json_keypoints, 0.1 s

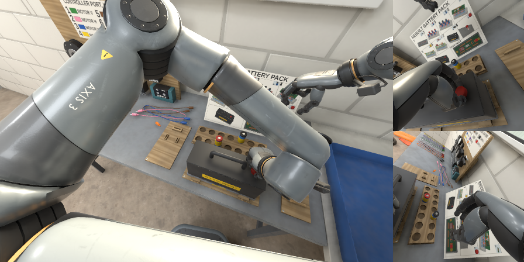R 527 -246 294, 0 0 -100, 63 78 0, 32, tips 16 22 123, 26 71 124, 6 71 124, -13 41 67. L 357 -159 147, -1 0 -100, -100 -6 1, 20, tips 16 -28 123, 25 -66 124, 6 -64 124, -13 -42 57. Base. Head 9 52. Camera 125 12 615, 61 10 -78, 16 -99 0
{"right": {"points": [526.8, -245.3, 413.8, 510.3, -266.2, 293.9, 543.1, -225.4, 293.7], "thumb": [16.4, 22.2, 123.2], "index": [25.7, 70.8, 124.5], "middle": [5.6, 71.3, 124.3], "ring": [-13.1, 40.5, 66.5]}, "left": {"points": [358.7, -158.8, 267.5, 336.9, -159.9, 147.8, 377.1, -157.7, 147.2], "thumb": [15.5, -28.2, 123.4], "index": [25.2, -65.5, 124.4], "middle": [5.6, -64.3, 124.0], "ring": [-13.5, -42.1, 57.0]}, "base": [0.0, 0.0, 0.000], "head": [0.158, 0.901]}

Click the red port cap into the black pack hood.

{"right": {"points": [526.6, -245.2, 414.3, 510.1, -266.2, 294.4, 543.0, -225.2, 294.2], "thumb": [16.5, 22.3, 123.2], "index": [25.5, 70.8, 124.5], "middle": [5.6, 71.2, 124.3], "ring": [-13.3, 40.6, 65.9]}, "left": {"points": [358.9, -158.9, 270.9, 344.5, -159.8, 151.1, 369.8, -158.4, 150.7], "thumb": [19.3, -52.3, 115.5], "index": [24.3, -53.3, 120.8], "middle": [5.6, -54.7, 120.3], "ring": [-13.2, -41.3, 57.5]}}
